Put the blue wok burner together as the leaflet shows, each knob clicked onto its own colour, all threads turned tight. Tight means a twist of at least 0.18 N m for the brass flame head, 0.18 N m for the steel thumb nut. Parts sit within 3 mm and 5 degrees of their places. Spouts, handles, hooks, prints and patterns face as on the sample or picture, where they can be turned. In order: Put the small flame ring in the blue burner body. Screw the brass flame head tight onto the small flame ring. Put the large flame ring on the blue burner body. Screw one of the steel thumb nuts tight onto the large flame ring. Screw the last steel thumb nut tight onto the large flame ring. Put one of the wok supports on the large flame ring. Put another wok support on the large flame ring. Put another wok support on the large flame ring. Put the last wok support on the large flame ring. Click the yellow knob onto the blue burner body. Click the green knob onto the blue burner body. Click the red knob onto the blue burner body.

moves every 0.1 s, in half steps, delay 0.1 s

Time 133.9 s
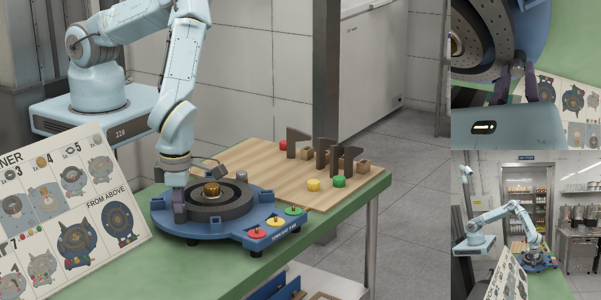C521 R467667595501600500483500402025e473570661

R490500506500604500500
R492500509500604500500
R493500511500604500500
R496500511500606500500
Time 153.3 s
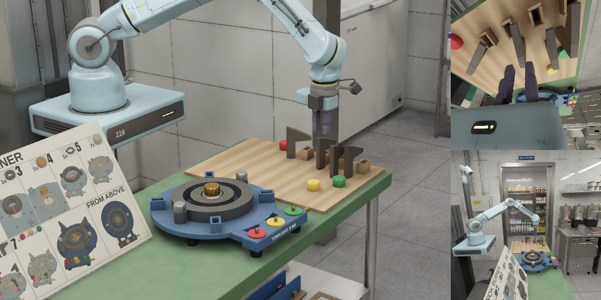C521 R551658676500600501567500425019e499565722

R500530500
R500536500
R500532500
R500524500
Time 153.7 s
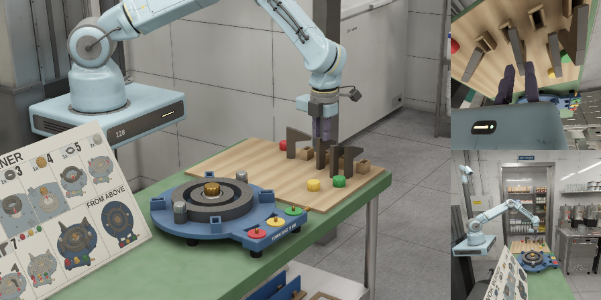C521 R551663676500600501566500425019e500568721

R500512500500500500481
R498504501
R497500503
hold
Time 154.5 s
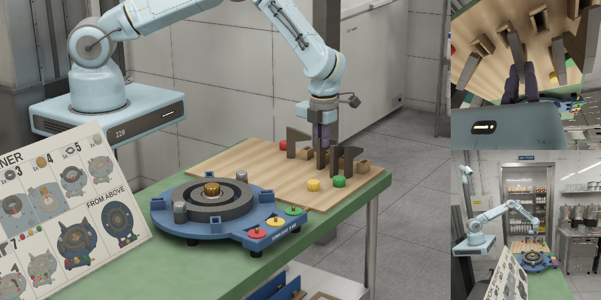C521 R551666676500600500566500425011e501570721

R500484500500498500500
R497466497500490500500
R486452480500464500500
R472448461500436500500
R459454440502416499500
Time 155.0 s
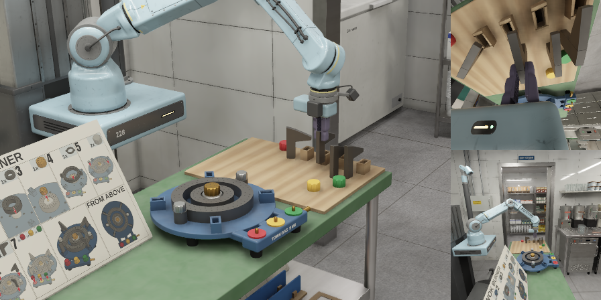C521 R550661675500600500575500434011e499565720

R453464430500408500500
R449476425500408500500
R448480426500408500500
R445484423500406500500
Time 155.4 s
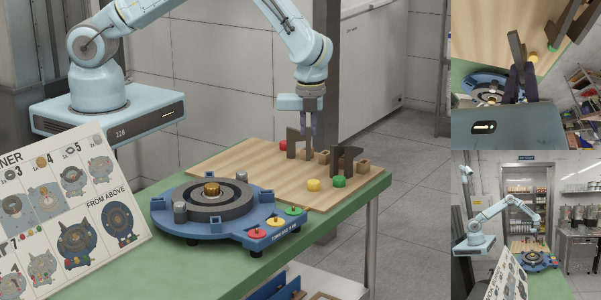C521 R540653660501600501600499494011e490555704

R447488422500406500500
R445492420500404500500
R445494423500406500500
R448494424499406498500
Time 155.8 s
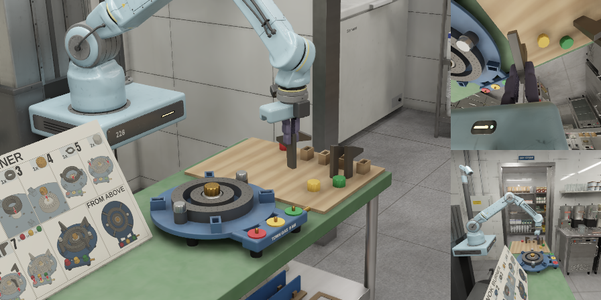C521 R528651643501600501579499561011e480551687

R447496422499406498500e454500434
R452500431498416501500e459506443
R458504441498426501500e462508449
R469506458500446500500
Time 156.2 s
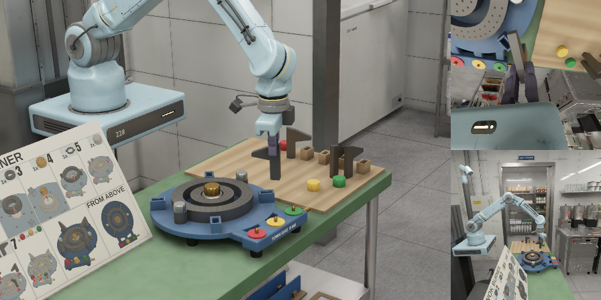C521 R517650627500600500524500597011e470551672

R479504473500464500500
R491504487500480500500
R496500495
hold
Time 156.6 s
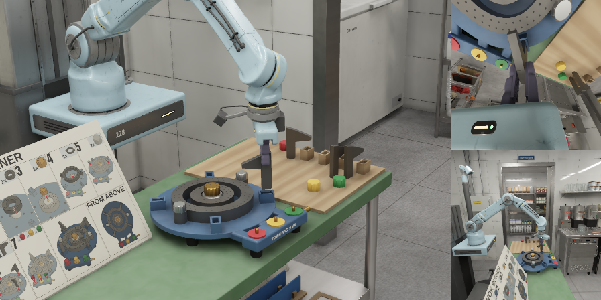C521 R513652620501600500494500600011e465553666

hold
R500504500499500498500
R500508500
R500510500
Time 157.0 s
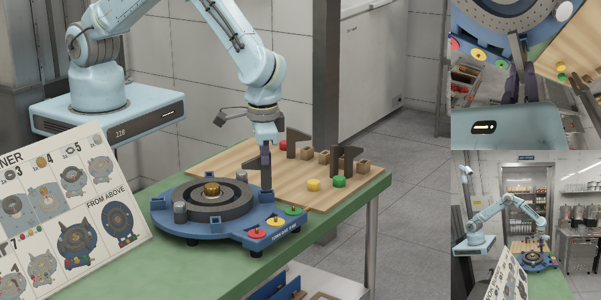C521 R513652620501600500493500600011e465553666

R500510500
R500514500
R500518500498500501500
R497522500500500503500
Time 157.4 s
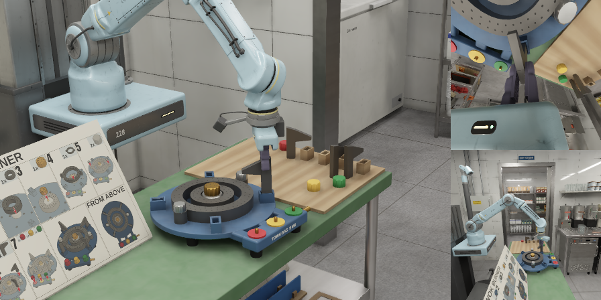C521 R513655620501600500493500600011e466554665

R498520501
hold
hold
hold
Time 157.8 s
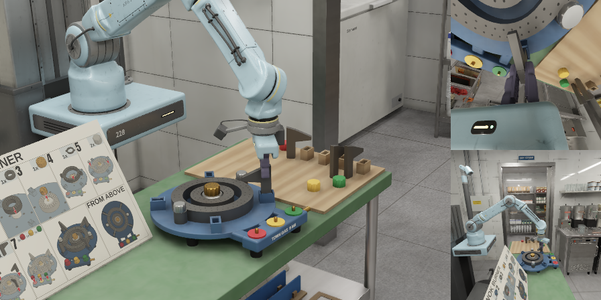C521 R512659620500600500493500600011e467557664

R499500498500500500510
R499500498500500500509
hold
hold
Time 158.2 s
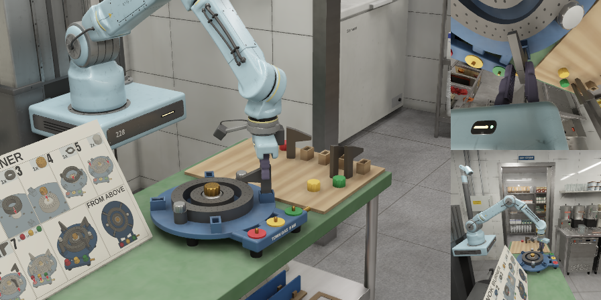C521 R512659620500600500493500600020e467557664

R500492503
R500478506
R502464509500506500500
R503460513500516500500
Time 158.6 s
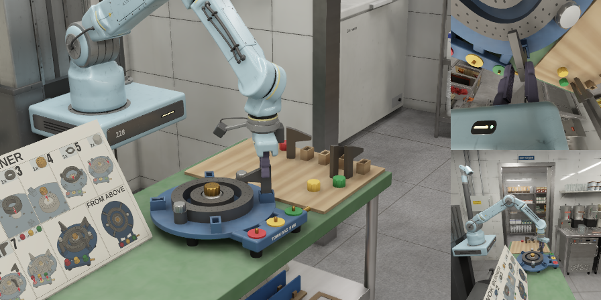C521 R512657620500600500493500600020e466555665

R508468528500536500500
R514482551500566500500
R520492570500586500500
R522496576500594500500
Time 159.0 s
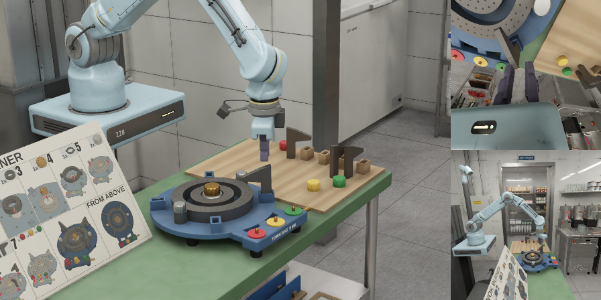C521 R514650627500600500521500598020e468549672

R523496573500596500500
R522500576500598500500
R522502576500598500500
R521500574500596500500
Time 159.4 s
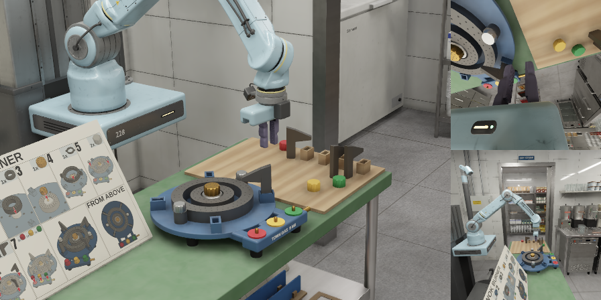C521 R519650643500600500580500559020e476545688

R521502574501598502500
R522502576500598500500
R522504576500596500500e533508588
R521504574500596500500
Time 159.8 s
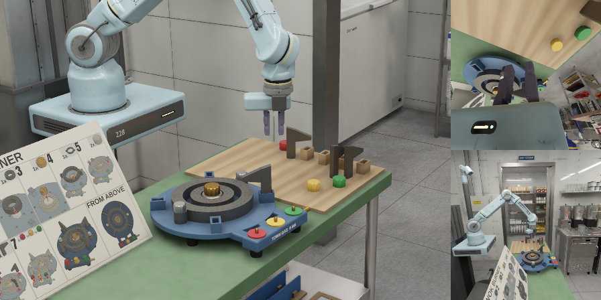C521 R523650659500600500600500491020e483545705

R523506573500598500500
R521508574500596500500
R521510574500596500500
R521512574500598500500
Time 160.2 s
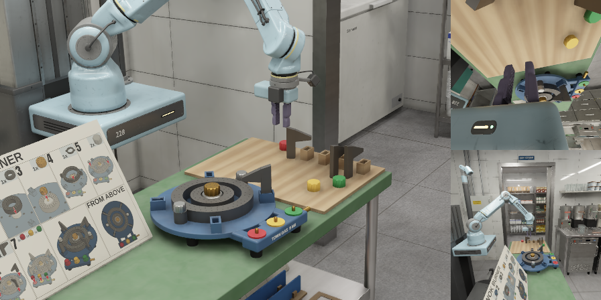C521 R528652675500600500569500427020e489548724

R520516567500590500500
R517518559502580499500
R512520545500566497500
R508520528499548498500
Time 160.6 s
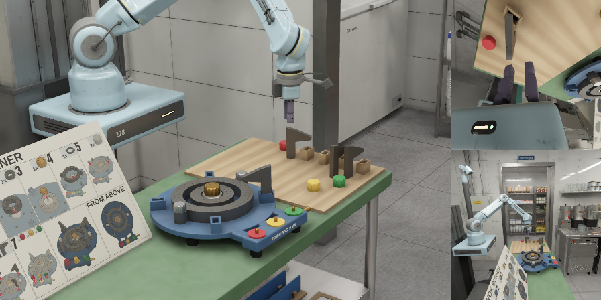C521 R532655690500600501507501400020e492555741

R505516515500528500500
R503508503500512500500
hold
hold
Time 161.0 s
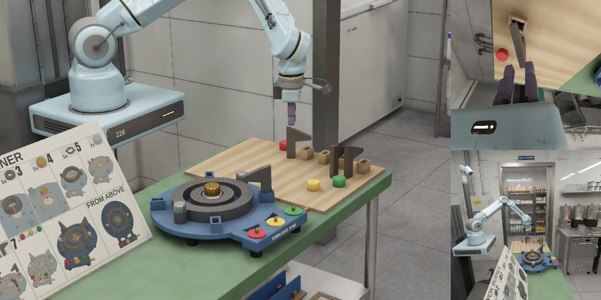C521 R533658694500600500483501401020e494559747

R500514500
R500530500
R500538500
R500534500
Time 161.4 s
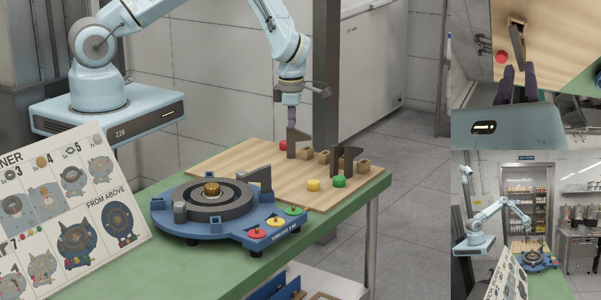C521 R533661694500600500483500401020e495561746

R500522500
R500512503500500500480
hold
R500502503
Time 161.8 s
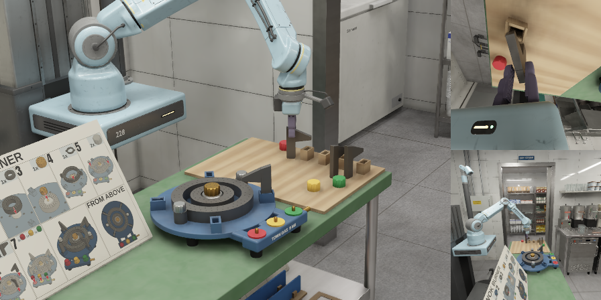C521 R533666694500600500483500401019e497564746

hold
hold
hold
hold
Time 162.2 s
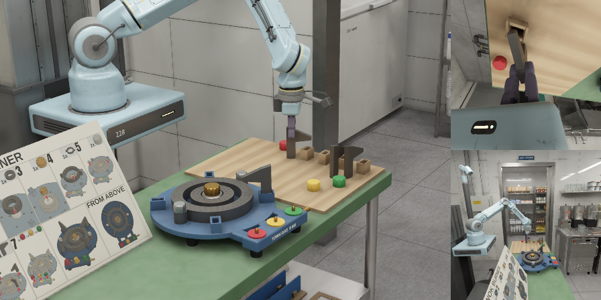C521 R533666695500600500483500401011e497564746

R500482500
R497464497500498500500
R479448478500496500500
R459440458500496500500
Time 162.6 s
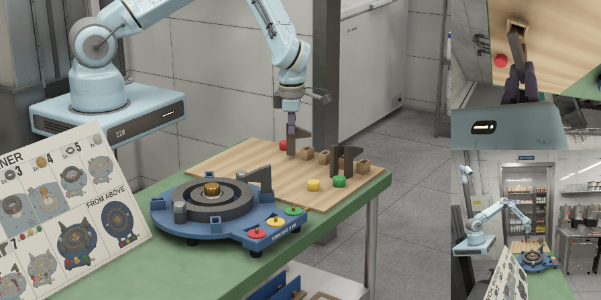C521 R533663695500600500484500401011e496562746

R442448439500496500500
R432460429500494500500
R428474425501494502500
R426478426501494502500
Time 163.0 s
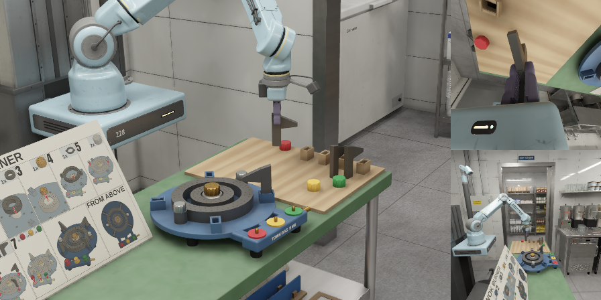C521 R522653683500600500488500401011e490551738

R427482423500494500500
R427484423500494500500e484480438
R425488425500494500500
R426490426500494500500
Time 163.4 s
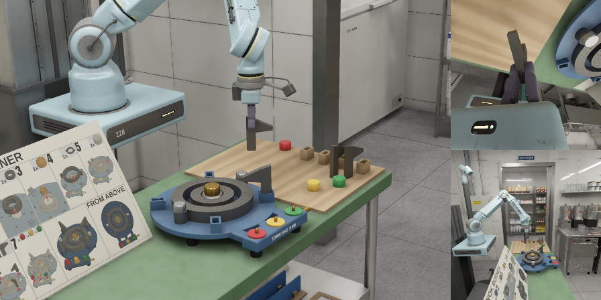C521 R505649666500600501492501400011e486545724

R423492421500494500500
R427494423500494500500
R425496422500494500500
R427496423500494500500
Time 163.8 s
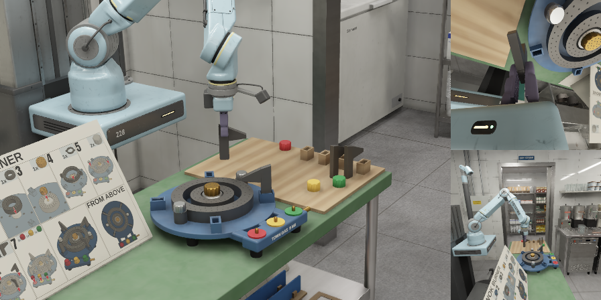C521 R489648649500600501497501400011e482542709

R427498423498494501500
R424500420498494501500
R425504422500494500500
R425506425500494500500
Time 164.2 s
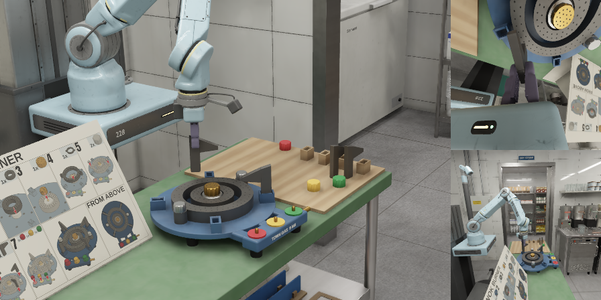C521 R473648632500600500502500400011e476542693

R430508431500496500500
R442510441500496500500
R458514457500496500500
R475514474
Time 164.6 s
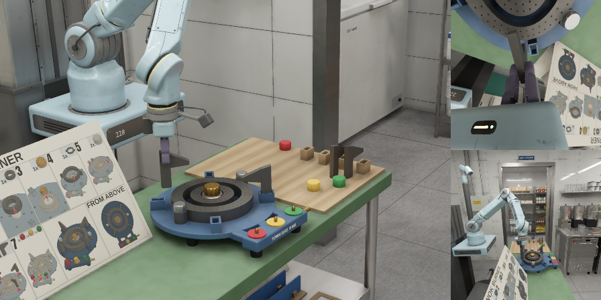C521 R459650617500600500506500400011e469545678

R490508488
hold
hold
hold
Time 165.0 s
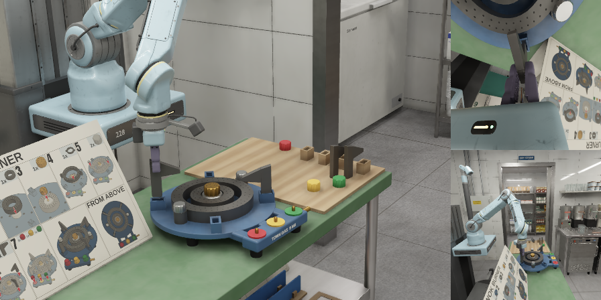C521 R455652613500600500507500400011e467548673

R500504500
R498508501
R498510501
R500510500
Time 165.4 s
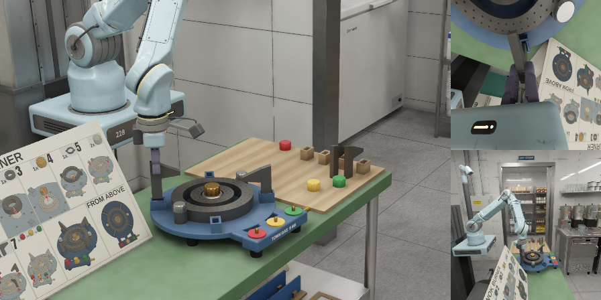C521 R455653613500600500506500400011e467548673

R500514500
R500520500
R500520500500498497500
R500518500
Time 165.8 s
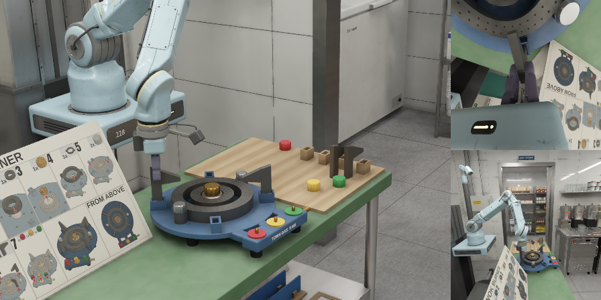C521 R455657613500600500507500400011e468550671

R500510500
R501504502
hold
hold
R500500500500500500510
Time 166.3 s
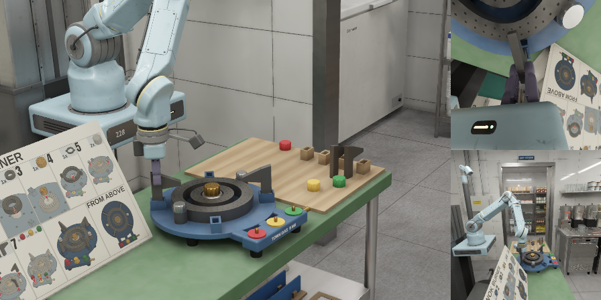C521 R455659613501600500507500400011e468551670

R500500500500500500509
hold
hold
R502492499
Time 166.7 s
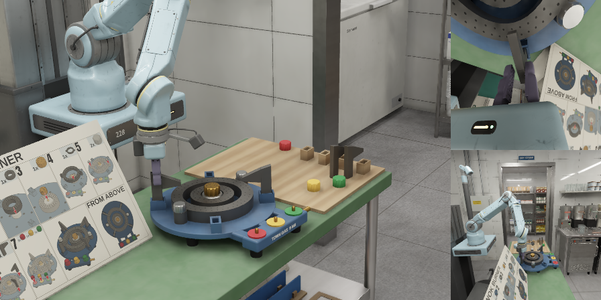C521 R455659613501600500507500400020e468551670

R502474496
R507462499500494500500
R519462507500480500500
R544470521500456500500
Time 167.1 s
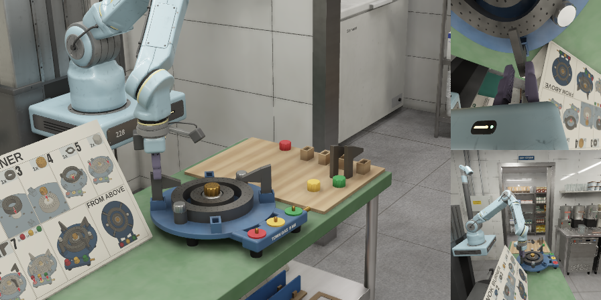C521 R456655613501600500509500400020e467549672

R572482536500428500500
R593492544500410500500
R601496548500404500500
R598498548500404500500
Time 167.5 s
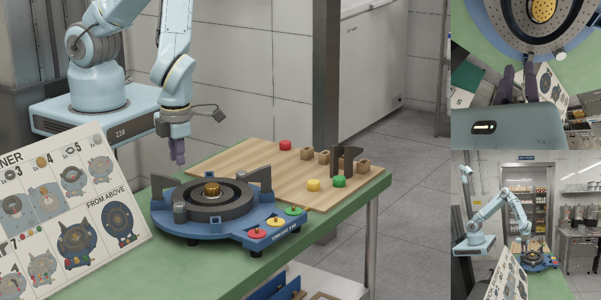C521 R470650620501600500555500416020e467543679

R598500548500404500500
R600500549500402500500
R600500549500402500500
R597500546500404500500
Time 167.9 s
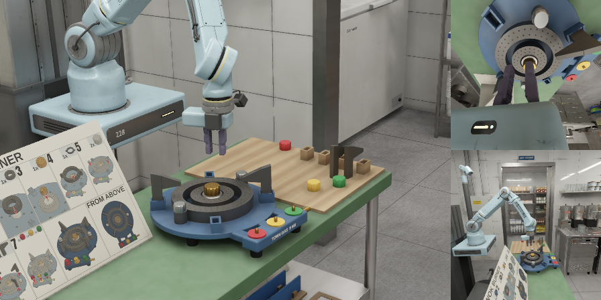C521 R492650630500600500597500475020e470542684

R601502548500402500500e524514516
R598504548500404500500
R598504548500404500500
R598504548502404499500
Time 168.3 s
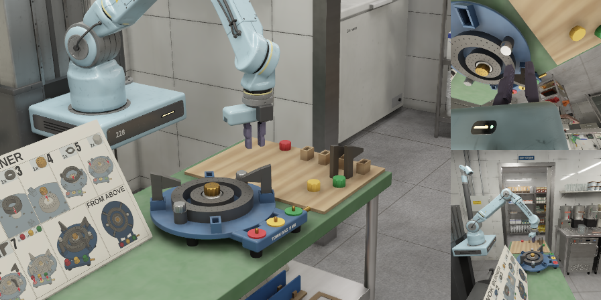C521 R513650641500600500588500547020e474544687

R598504548502404499500
R597506546499404498500
R602508549499402498500
R600510549500402500500
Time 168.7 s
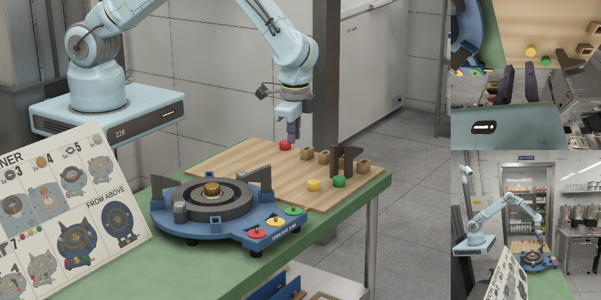C521 R534651651500600500535500594020e480551687

R598510548502404499500
R594514546502406499500
R583516539500416500500
R567518532499430498500
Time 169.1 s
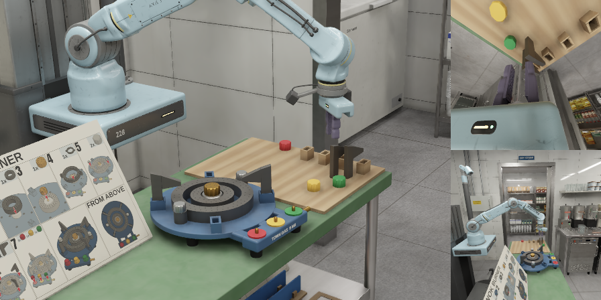C521 R556653662500600501464499593020e489564687

R545522522500452497500
R523518512502470499500
hold
hold
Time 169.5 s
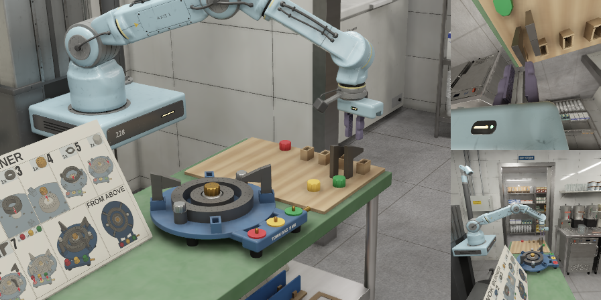C521 R566657667500600501431499572020e494575689

hold
hold
R500518500
R500536500
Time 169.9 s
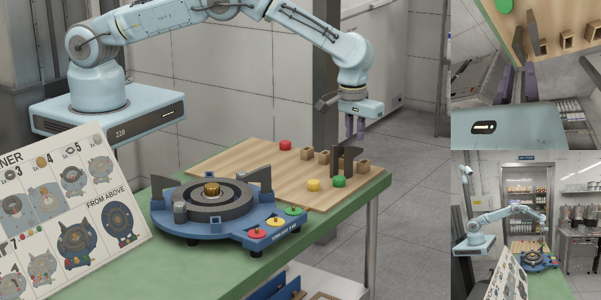C521 R566657667500600501430500571020e494575688

R502546499
R502538499
R500526500
R500512500500500500480
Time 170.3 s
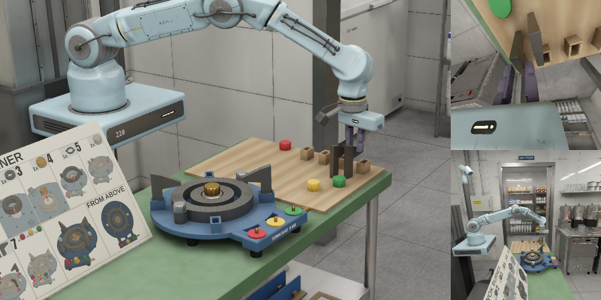C521 R567666667500600501430499571020e496580688

R502504499
hold
hold
hold
